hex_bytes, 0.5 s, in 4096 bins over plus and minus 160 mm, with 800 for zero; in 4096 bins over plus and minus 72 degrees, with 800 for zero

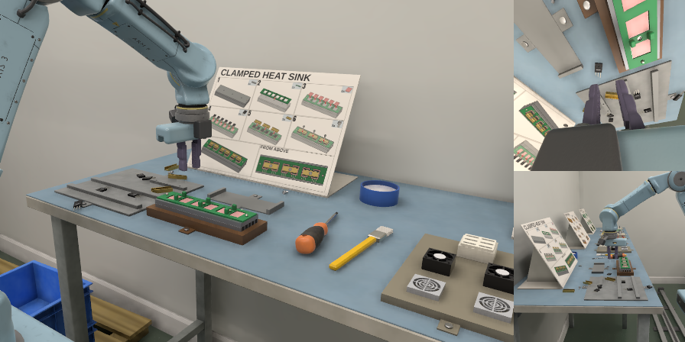R -129 249 902, 0 100 0, -71 0 -71, 22. Base. Camera 335, 0 28 96, 100 -2 0

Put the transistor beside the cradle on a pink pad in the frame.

7AF78BA107F980797BB0F800800800
